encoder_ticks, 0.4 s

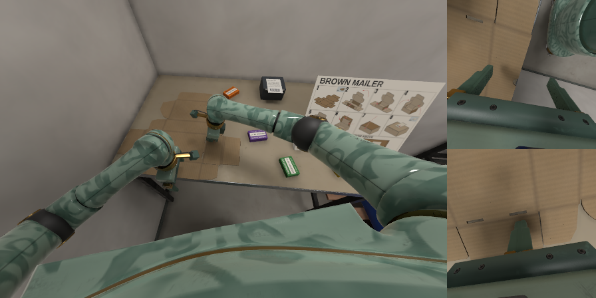R joints 63 12 -75 68 82 -86 2, 533 -24 797, 10 18 -98, 97 -23 6, 0. L joints 38 29 -57 118 88 -132 10, 369 119 836, 7 -2 -100, -97 22 -7, 104. Torso joints 338. Base. Camera 133 -12 1358, 51 -9 -85, -17 -98 0
2761,2179,1194,2823,2987,1075,2067,0,2475,2378,1401,3392,3047,549,2166,104,338,0,0,2048

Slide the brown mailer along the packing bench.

2738,2255,1161,2962,2979,1064,2146,0,2474,2376,1400,3390,3046,549,2165,104,338,0,0,2048
